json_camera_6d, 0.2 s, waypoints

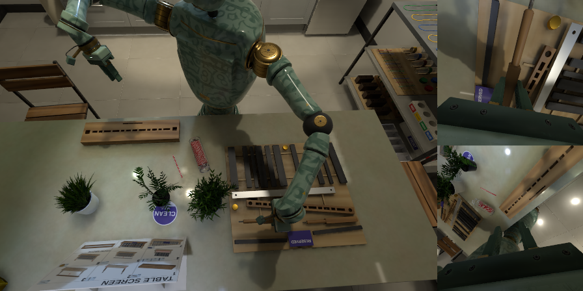R -413 -272 881, 32 60 73, -81 -23 54, 36. L 219 297 879, -3 47 88, -5 -88 47, 21. Base. Camera 1013, 2 -48 -88
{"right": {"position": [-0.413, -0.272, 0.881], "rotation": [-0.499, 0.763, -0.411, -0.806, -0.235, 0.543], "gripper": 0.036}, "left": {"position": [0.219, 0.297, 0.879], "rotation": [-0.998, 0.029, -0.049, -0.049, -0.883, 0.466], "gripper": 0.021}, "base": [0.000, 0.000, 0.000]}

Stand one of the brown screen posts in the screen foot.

{"right": {"position": [-0.386, -0.230, 0.842], "rotation": [-0.478, 0.764, -0.433, -0.720, -0.059, 0.692], "gripper": 0.033}, "left": {"position": [0.206, 0.259, 0.830], "rotation": [-0.997, -0.025, -0.076, -0.010, -0.900, 0.437], "gripper": 0.000}, "base": [0.000, 0.000, 0.000]}
